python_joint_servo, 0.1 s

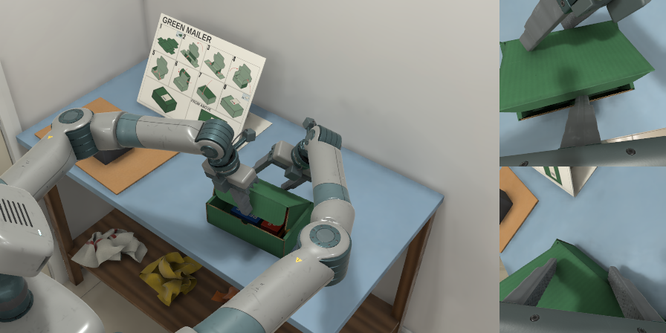R joints 89 17 -90 50 120 -67 2, 807 -27 91, 5 59 -81, 43 -74 -52, 90. L joints 89 14 -81 91 78 -87 71, 665 -49 120, 23 -16 -96, -12 -98 13, 0. Torso joints 563. Base. Camera -231 -630 1237, 62 40 -67, 54 -84 0
right.servo_j([1.553, 0.300, -1.578, 0.876, 2.093, -1.176, 0.038])
right.gripper.move(0.090)
left.servo_j([1.558, 0.240, -1.410, 1.587, 1.365, -1.516, 1.236])
left.gripper.move(0.000)
torso.move(0.563)
base.move(0.000, 0.000, 0.000)

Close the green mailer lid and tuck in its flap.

right.servo_j([1.536, 0.298, -1.582, 0.875, 2.085, -1.170, 0.029])
left.servo_j([1.538, 0.246, -1.433, 1.598, 1.349, -1.493, 1.243])
